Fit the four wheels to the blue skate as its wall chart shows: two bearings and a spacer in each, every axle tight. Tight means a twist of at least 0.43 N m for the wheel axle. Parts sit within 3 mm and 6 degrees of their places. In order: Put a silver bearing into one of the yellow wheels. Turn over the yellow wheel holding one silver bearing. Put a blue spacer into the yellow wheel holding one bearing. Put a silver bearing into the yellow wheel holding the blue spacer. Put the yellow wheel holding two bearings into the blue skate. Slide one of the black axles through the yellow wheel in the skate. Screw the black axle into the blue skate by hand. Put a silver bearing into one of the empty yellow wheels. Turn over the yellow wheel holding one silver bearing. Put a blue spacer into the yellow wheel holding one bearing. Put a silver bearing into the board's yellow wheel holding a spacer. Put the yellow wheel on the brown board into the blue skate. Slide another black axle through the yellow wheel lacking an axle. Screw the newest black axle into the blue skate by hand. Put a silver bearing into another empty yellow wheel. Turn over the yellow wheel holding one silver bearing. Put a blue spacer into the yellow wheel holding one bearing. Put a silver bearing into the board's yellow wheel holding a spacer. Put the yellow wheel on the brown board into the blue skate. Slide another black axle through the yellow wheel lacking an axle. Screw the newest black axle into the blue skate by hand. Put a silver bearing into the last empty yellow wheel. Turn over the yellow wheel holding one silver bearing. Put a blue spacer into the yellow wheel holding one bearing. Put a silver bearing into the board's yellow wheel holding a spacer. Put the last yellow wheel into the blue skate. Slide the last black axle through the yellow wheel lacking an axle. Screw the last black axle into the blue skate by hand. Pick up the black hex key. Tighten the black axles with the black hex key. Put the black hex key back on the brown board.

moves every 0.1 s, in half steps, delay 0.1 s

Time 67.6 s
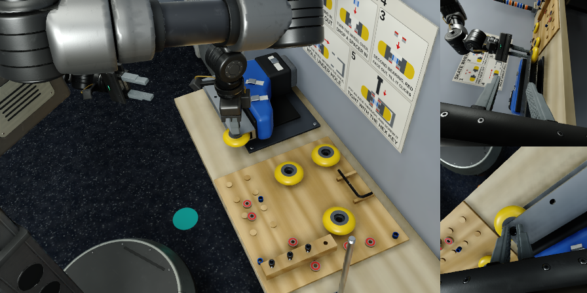C548 R491699437500600500518500598012e522596396 L435684467591500459500600500046e328637505

R500504500500618500500e499512492
R498504501500618500500
R498504501500616500500
R498504501501616502500
R500504500502618499500
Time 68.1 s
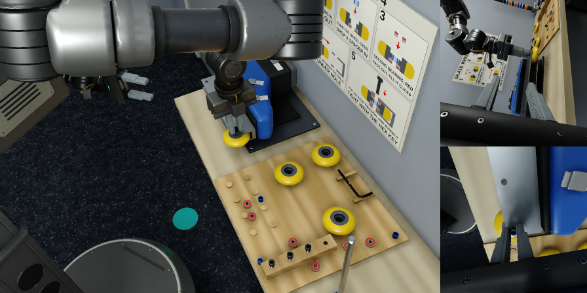C548 R491699437500600500595500530012e522600394 L435684467591500459500600500046e328637505

R500504500500618500500
R500504500500616500500e498512495
R500504500500618500500
R500504500500618500500
R500504500500616500500
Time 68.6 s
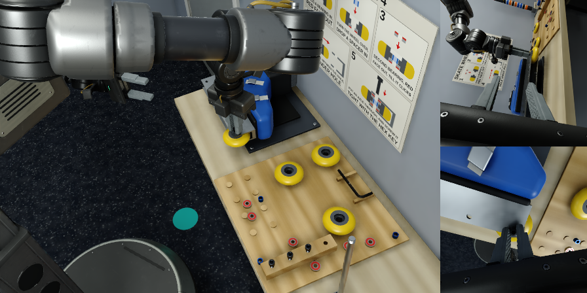C548 R491699437500600500570500429012e521604391 L435684467591500459500600500046e328637505

R500504500500616500500
R500504500500616500500
R500504500500616500500e497510497
R500504500500616500500e502496504
R500504500500616500500
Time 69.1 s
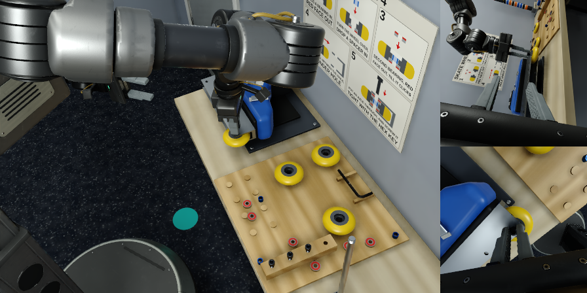C548 R491699437500600500469500405012e520608389 L435684467591500459500600500046e328637505

R500504500500618500500e497506499
R500504500500618500500e501496502
R500504500500616500500e502494504
R500504500500616500500
R500504500500618500500
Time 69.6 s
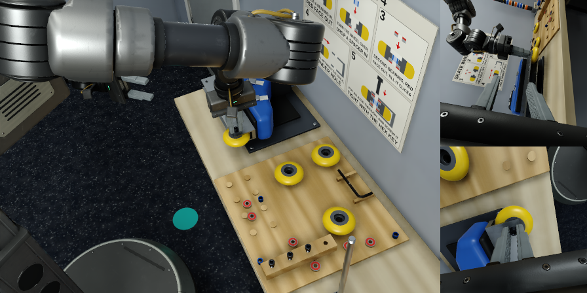C548 R491699437500600500401500483012e520607390 L435684467591500459500600500046e328637505

R500504500501618502500
R500504500500608500500
R500504500500568500500e499504498
R500504500500526500500
hold
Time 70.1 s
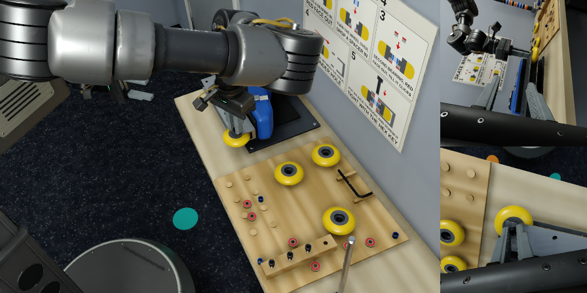C548 R491699437500600500428500570012e520610388 L435684467591500459500600500046e328637505

hold
R500504500500500500515
R500504500500500500509
hold
hold
R500500500500492500500
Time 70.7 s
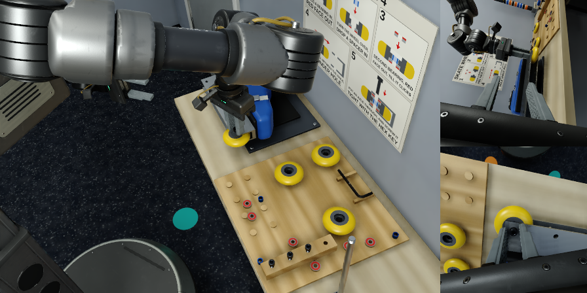C548 R491700437500600500430500571021e520610389 L435684467591500459500600500046e328637505

R499498498500450500500
R497498499500406500500
R500500500500386500500
R501500502500380500500
R500500500500380500500e505482506
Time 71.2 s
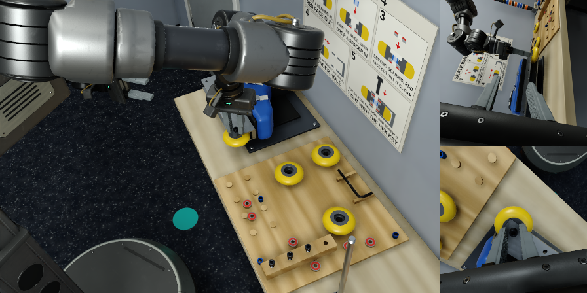C548 R491700437500600500402500520021e520609389 L435684467591500459500600500046e328637505

R498500501500380500500
R500498500500382500500
R500500500500382500500
R500500500500382500500e506480508
R500500500500382500500
